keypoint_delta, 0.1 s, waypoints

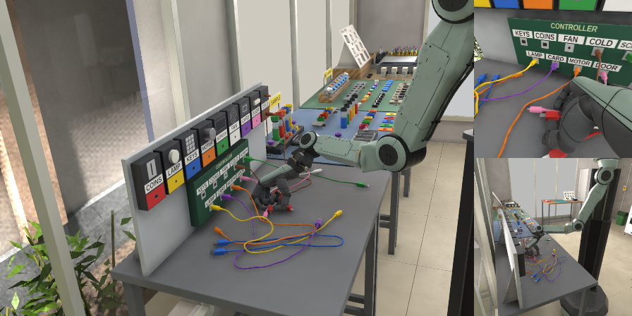R 51 700 1285, -16 86 -49, -91 7 41, 15, tips 22 33 128, 23 80 130, 8 52 90, -14 48 79. Base. Camera 1550, -3 36 93, 100 8 0

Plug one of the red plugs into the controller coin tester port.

R501501500494500502507499496t500505500i501494500m500500500r500500500 B500500500
